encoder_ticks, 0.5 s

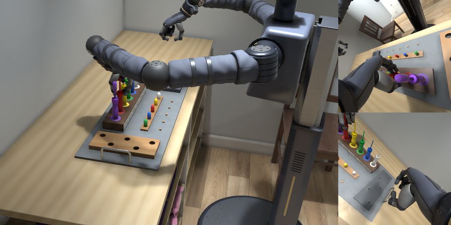R joints 90 57 -80 114 -107 69 -144, 539 -187 227, 0 0 -100, 92 40 0, 11, tips 17 28 106, 18 66 108, 6 44 74, -10 40 66, -21 39 59. L joints 83 35 -80 61 115 -95 -109, 587 211 137, 16 -3 -99, 68 73 9, 23, tips 20 -28 123, 23 -67 125, 5 -65 124, -11 -43 56, -22 -42 51. Torso joints 686. Base. Camera -101 1437 854, 31 -81 -50, -92 -39 5
3071,2691,1142,3340,835,2829,408,11,17,28,106,18,66,108,6,44,74,-10,40,66,-21,39,59,2988,2446,1134,2744,3355,969,811,23,20,-28,123,23,-67,125,5,-65,124,-11,-43,56,-22,-42,51,686,0,0,2048

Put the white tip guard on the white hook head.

3071,2691,1142,3340,835,2829,408,12,17,28,106,18,66,108,6,44,75,-10,40,65,-21,39,59,2988,2446,1134,2743,3355,970,811,25,16,-27,125,23,-67,126,6,-66,125,-10,-41,63,-21,-40,56,686,0,0,2048
